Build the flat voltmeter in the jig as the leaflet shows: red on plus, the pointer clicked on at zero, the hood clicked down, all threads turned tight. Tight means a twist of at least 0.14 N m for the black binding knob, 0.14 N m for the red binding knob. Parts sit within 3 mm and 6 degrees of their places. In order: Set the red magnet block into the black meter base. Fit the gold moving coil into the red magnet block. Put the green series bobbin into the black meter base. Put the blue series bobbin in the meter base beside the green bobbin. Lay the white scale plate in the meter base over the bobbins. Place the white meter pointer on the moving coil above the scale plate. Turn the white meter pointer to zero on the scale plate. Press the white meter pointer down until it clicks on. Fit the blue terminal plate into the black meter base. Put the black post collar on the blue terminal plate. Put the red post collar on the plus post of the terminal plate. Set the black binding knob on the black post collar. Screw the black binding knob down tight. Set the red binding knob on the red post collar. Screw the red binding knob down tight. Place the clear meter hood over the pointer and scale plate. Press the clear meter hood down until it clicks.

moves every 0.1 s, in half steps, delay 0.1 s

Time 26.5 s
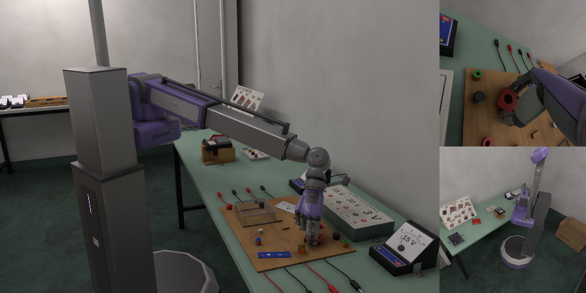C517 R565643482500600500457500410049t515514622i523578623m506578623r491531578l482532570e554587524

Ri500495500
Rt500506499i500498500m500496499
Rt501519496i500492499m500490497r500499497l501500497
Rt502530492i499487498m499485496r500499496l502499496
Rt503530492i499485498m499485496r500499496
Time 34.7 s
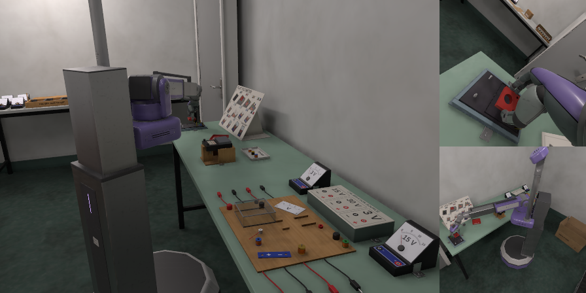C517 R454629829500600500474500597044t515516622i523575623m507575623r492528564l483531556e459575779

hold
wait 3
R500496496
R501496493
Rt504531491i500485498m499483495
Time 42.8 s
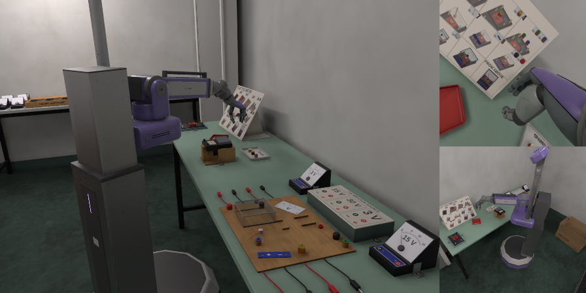C517 R530616732499600501593500537033t515523622i524571623m507572623r491531578l482532570e489562700

R587500391499534498500
R585498387499532498500
R579498383497530499500
R574500381498530501500
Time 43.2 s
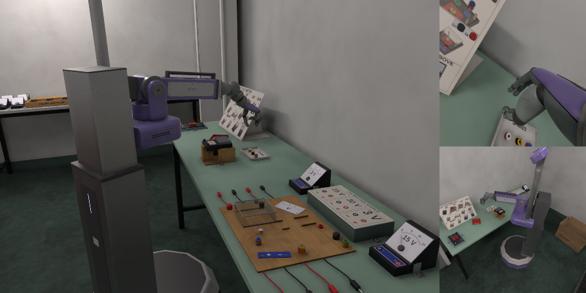C517 R547615710500600501599500515033t515523622i524571623m507572623r491531578l482532570e500562686

R570500377500528500500
R564500375499526498500
R558500371497526499500
R553500369497524499500
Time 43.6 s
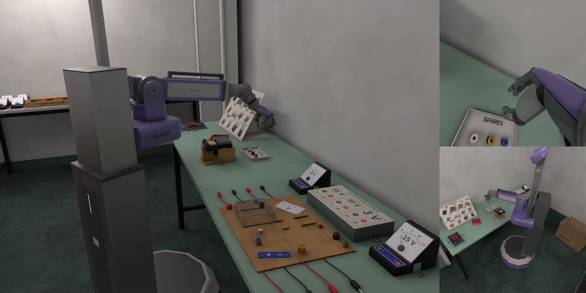C517 R560616684499600501600501496033t515523622i524571623m507572623r491531578l482532570e510562670

R548500367497524499500
R541500366497524499500
R533500364497524499500
R525498361497524499500
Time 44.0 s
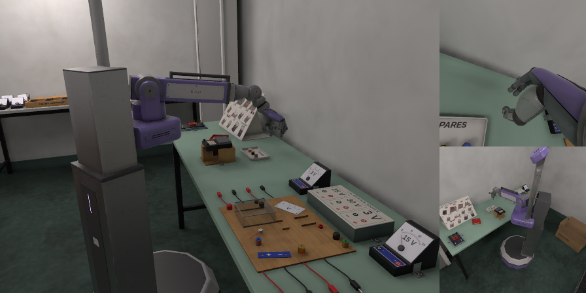C517 R569616657500600501598500479033t515523622i524571623m507572623r491531578l482532570e517562652

R519500362498524501500
R514500360498524501500
R507500359498524501500
R499500360497526499500
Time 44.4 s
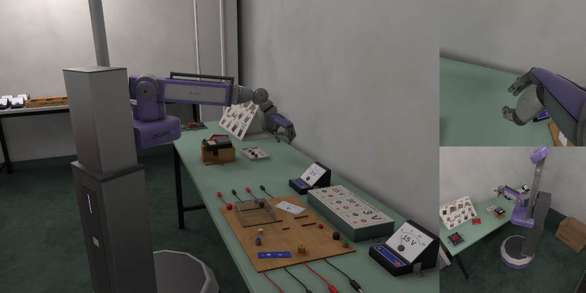C517 R572615629500600501593501463033t515523622i524571623m507572623r491531578l482532570e520562633

R492500361497526499500
R486500362498526501500
R482498363498526501500
R480500362498528501500
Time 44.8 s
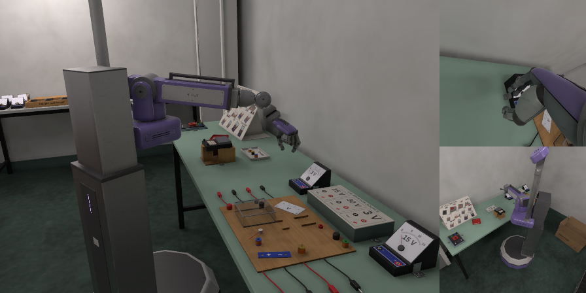C517 R569615600500600501584501446033t515523622i524571623m507572623r491531578l482532570e519562615

R478502363498530501500
R476504364498532501500
R474508363498534501500
R474512363498536501500
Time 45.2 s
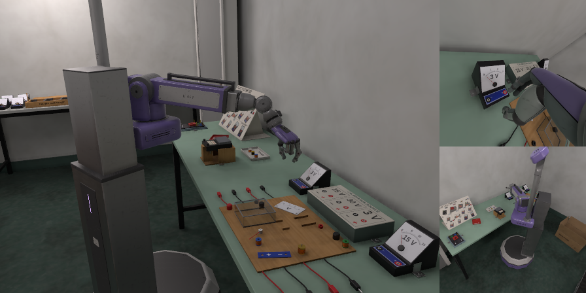C517 R564616572500600502570501429033t515523622i524571623m507572623r491531578l482532570e518563597

R475514362496538502500
R477516361496538502500
R478516363498540501500
R479516365498542501500
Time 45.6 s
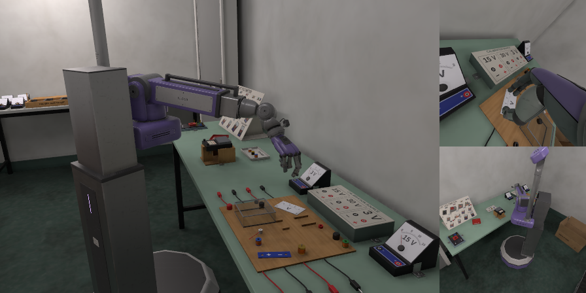C517 R559619544500600501549501413033t515523622i524571623m507572623r491531578l482532570e520565578

R481516364498542501500
R482518361498544501500
R482520361498546501500
R484520362496548502500
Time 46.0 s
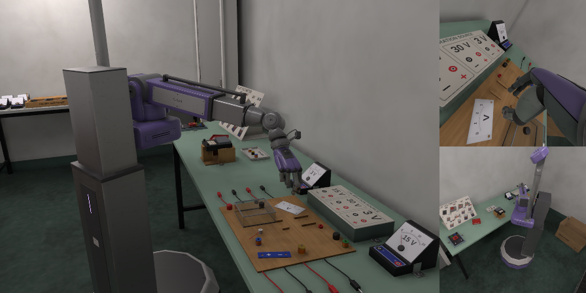C517 R556623516501600501520501402033t515523622i524571623m507572623r491531578l482532570e526569557

R486522362496548502500
R489522363498548501500
R491522368498548501500
R493522372498546501500
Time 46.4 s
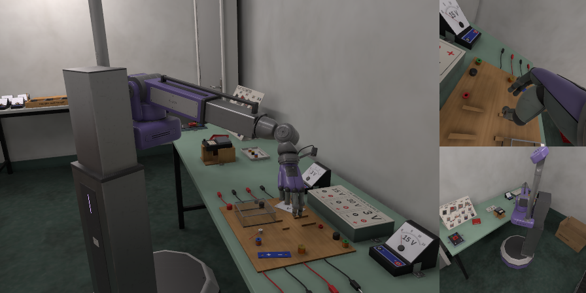C517 R553628489501600501486501401033t515523622i524571623m507572623r491531578l482532570e534573533

R494520389498540501500
R495514410498532501500
R499508439498524501500
R498506461498516501500
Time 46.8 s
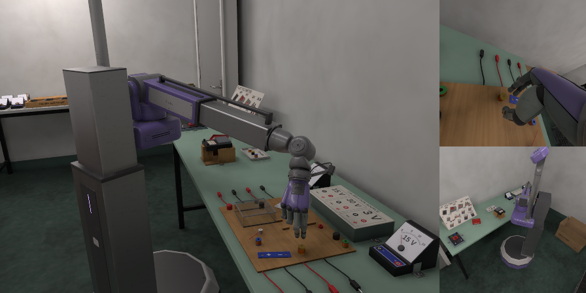C517 R552631469500600500463500407033t515523622i524571623m507572623r491531578l482532570e541577514

R499502483
R500500496500502500500
hold
hold
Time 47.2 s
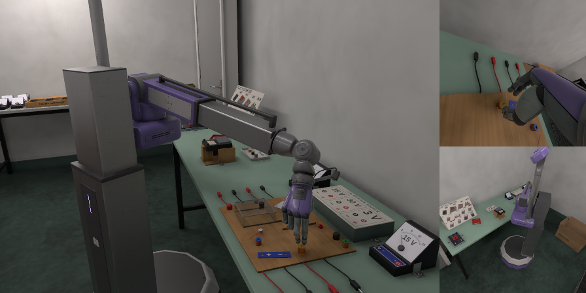C517 R552632467500600500460500408033t515523622i524571623m507572623r491531578l482532570e542577511

hold
hold
hold
R499498507
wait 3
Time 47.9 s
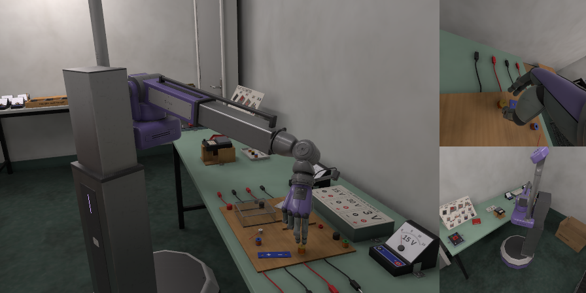C517 R552632467500600500460500408033t515523622i524571623m507572623r491531578l482532570e542577512

R499502503
R499508503
R499520503
R499528503
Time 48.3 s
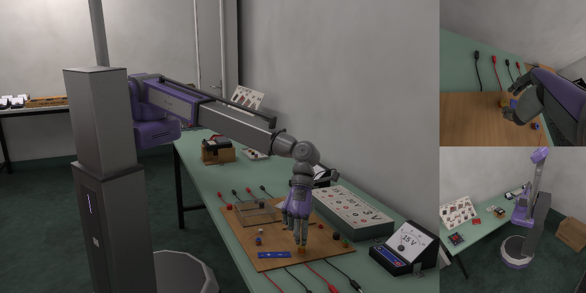C517 R552634467500600500460500408033t515523622i524571623m507572623r491531578l482532570e542579512

R499530503
R499524503
R499516503
R499508503
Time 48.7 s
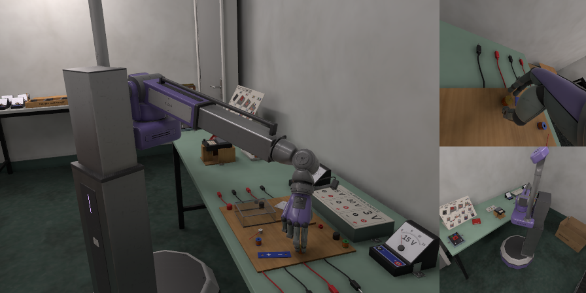C517 R552640467500600500460500408033t515523622i524571623m507572623r491531578l482532570e542584512

hold
hold
Rt500501500i500497500m500498500
Rt500505500i500494500m500495500
Ri500494500
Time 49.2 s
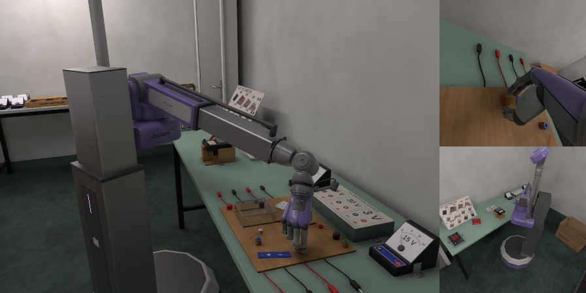C517 R552640468500600500460500408029t515525622i524569623m507570623r491531578l482532570e542585512

Rt500504500i500494500m500495500
Rt500504500i500494499m500495500
Rt500504500i500494499m500495500
Rt500504500m500495500
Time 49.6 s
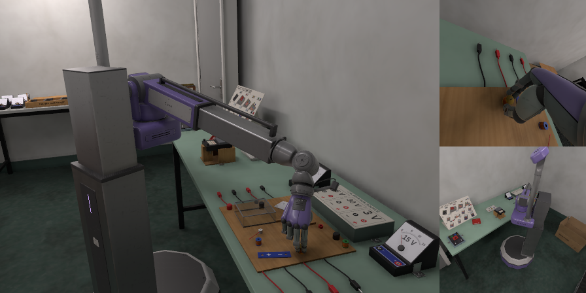C517 R552640468500600500460500408017t515530622i524561623m507563623r491531578l482532570e542585512

Rt500499500i500502500m500495500
Rt500501500m500499500
Rt500507498i499499500m500498499r500500499l501500500
Rt501512497i499496500m499497498r500499496l501499497
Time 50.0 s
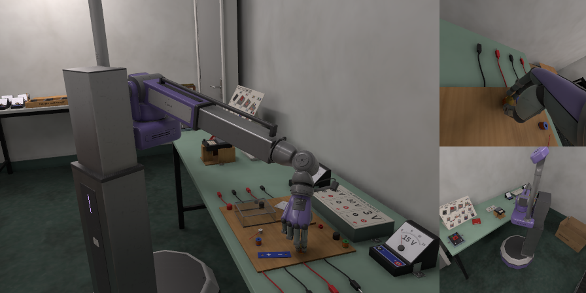C517 R552640468500600500460500408017t515530622i524562623m507561623r491531578l482532570e542585512

Rt500507498i500497500m499497499l502499496
Rt500506498i500497499m500495498r500499496
R500494500t500507498i500496499r500499496l502500496
R500490500t500509497i499496499m500494497r500499496l501499496
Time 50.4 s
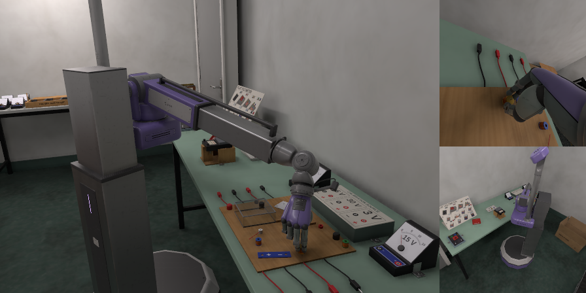C517 R552640467500600500460500408014t516532622i524561622m507561623r491530574l483531566e542585512

R499480503r500499496l501499496
R499474503r500499496l501500496
R499474503m500495498r500499496l501500497
R501480502r500499496l501500497
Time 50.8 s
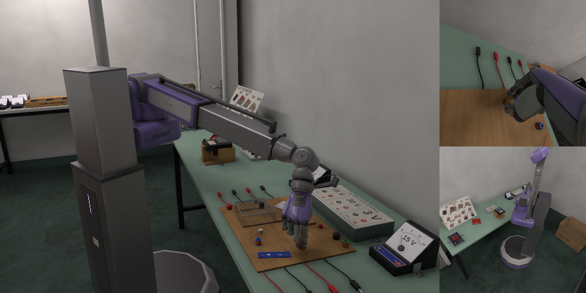C517 R552636467500600500460500408014t516532622i523561623m506561623r492529570l484530560e542581512

Rr500499496l500500498
hold
Rr500500497l500501499
hold
R499496503
Rr500501497
hold
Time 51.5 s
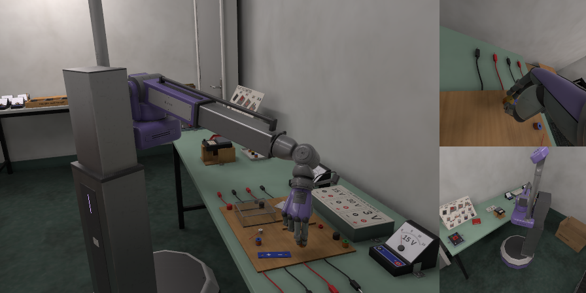C517 R552635467500600500460500408014t516532622i523561623m507561623r492528566l483531557e542580512

hold
R499494513498496501500
R500488529498492501500
R501480552500486500500
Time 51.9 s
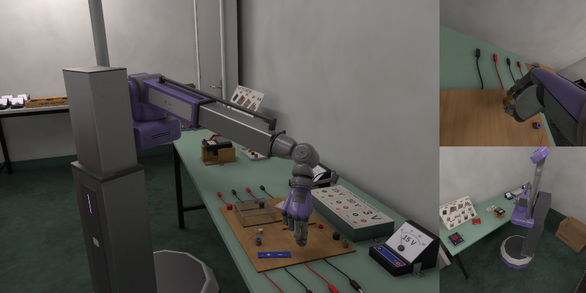C517 R552634470500600500462500407014t516532622i523561623m507561623r492529565l483531557e541579515

R501474572500482500500
R503466595500474500500
R505462614500468500500
R507460628500466500500
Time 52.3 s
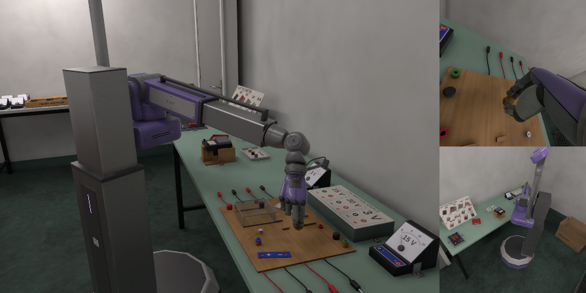C517 R553628488500600499479499402014t516532622i523561623m507561623r492529565l483531557e536574533

R509464632500464500500t499510497i499495499m499494498r500500498
R513466637502464499500t500511497m499493498
R514470634502464499500t500512496i499494499m499492497
R515472636502466499500
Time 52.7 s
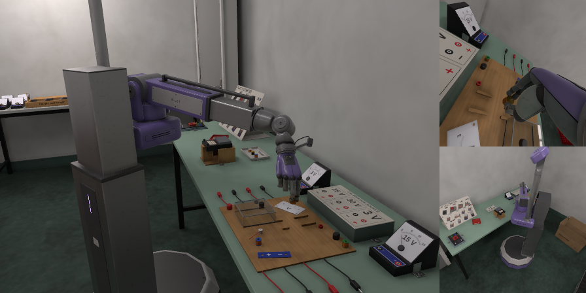C517 R555621515500600499505499400014t515532622i523561623m506561623r492529564l483531557e529568557

R515476636500466500500
R518478637501466502500
R519480636503468501500
R519480636502470499500
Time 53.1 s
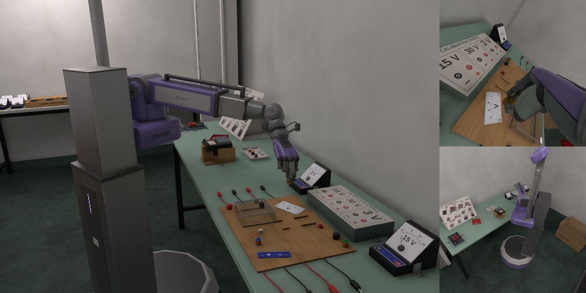C517 R558617543500600499528499404013t515532622i523560622m506561623r492529564l483531557e525563580

R518482637502472499500
R518482637502472499500
R519484636502472499500
R519488636502474499500
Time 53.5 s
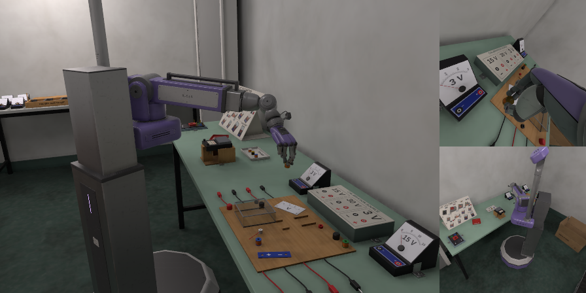C517 R562613571500600499547499412013t515532622i523560622m506561623r492529564l483531557e521561601

R520492638503476501500
R518496637503478501500
R517498639503480501500
R512500639502480499500
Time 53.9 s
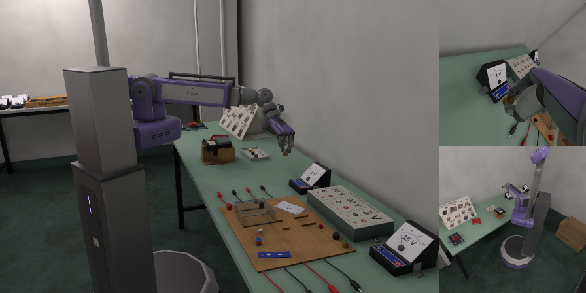C517 R565612600500600499560499420013t515532622i523560622m506561623r492529564l483531557e521560622

R509500638502482499500
R505500638503482501500
R501500638503484501500
R494500639502482499500
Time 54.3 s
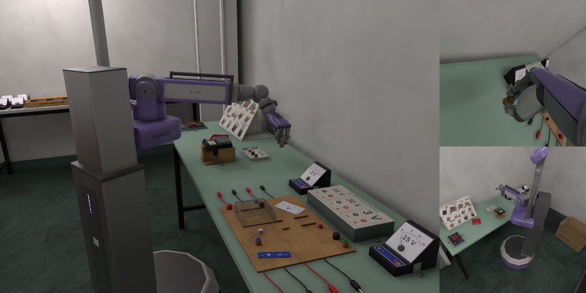C517 R566612628500600499570499429013t515532622i523560622m506561623r492529564l483531557e519560642

R486500635502482499500
R480500636503482501500
R474500637503482501500
R466498634503482501500
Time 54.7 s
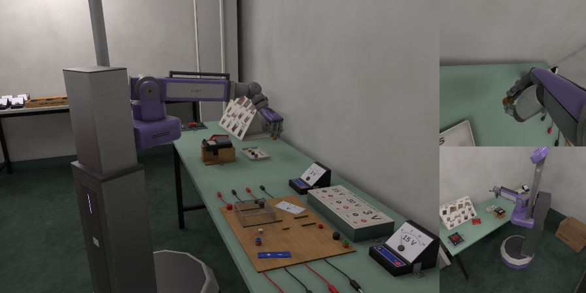C517 R562612656500600499579499438013t515532622i523560622m506561623r492529564l483531557e514560662

R459498633503482501500
R453500631503480501500
R447500627503480501500
R441500623503478501500
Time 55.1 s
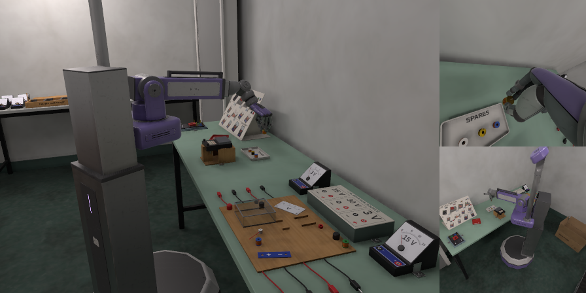C517 R552612683500600499586499450013t515532622i523560622m506561623r492529564l483531557e505560680

R436498621503478501500
R431500619503476501500
R427500616501476502500
R424500615501474502500
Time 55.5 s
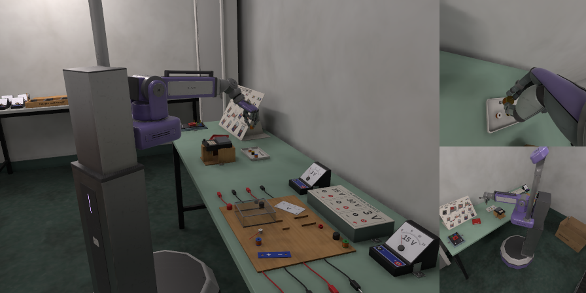C517 R538612707501600499594499465013t515532622i523560622m506561623r492529564l483531557e492560696

R422498614503472501500
R418498611503472501500
R417500612503472501500
R418500611501472502500
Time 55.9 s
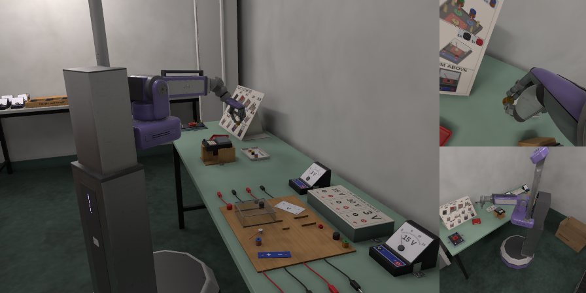C517 R521612730501600499599499484013t515532622i523560622m506561623r492529564l483531557e478560710

R418500611501472502500
R418498611503470501500
R418500611503468501500
R419500613503468501500
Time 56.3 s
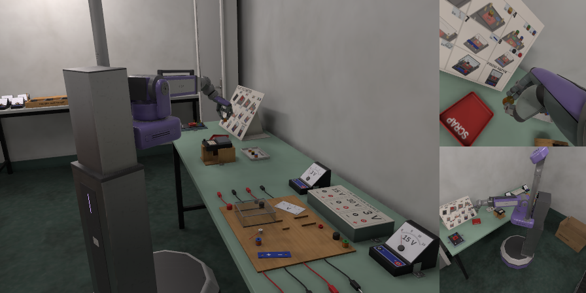C517 R504612753501600499600499505013t515532622i523560622m506561623r492529564l483531557e465560725

R420498615501466502500
R422496614501466502500t499512496
R422496614501464502500
R423500616503462501500
